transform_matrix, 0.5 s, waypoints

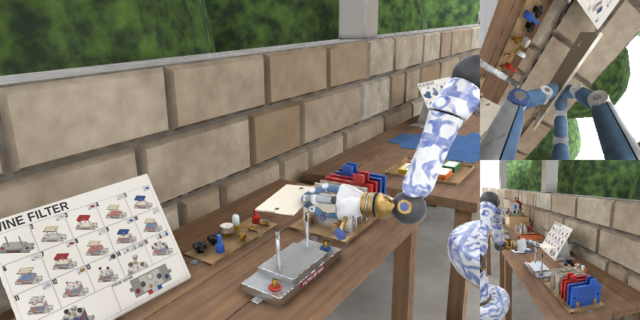R 493 369 202, 99 9 -9, 9 8 99, 0, tips 0 -10 146, 6 5 145, -5 5 145. Base. Camera -88 1308 630, 62 -73 -28, -77 -64 -5
matrix: -0.098 0.087 0.991 0.493 0.992 0.085 0.090 0.369 -0.076 0.993 -0.095 0.202; gripper: 0.000; thumb: 0.000 -0.010 0.146; index: 0.006 0.005 0.145; middle: -0.005 0.005 0.145
base: 0.000 0.000 0.000

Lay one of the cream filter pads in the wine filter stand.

matrix: -0.009 0.004 1.000 0.468 1.000 0.008 0.009 0.371 -0.008 1.000 -0.005 0.172; gripper: 0.005; thumb: 0.000 0.007 0.137; index: -0.011 -0.006 0.133; middle: 0.011 -0.007 0.133
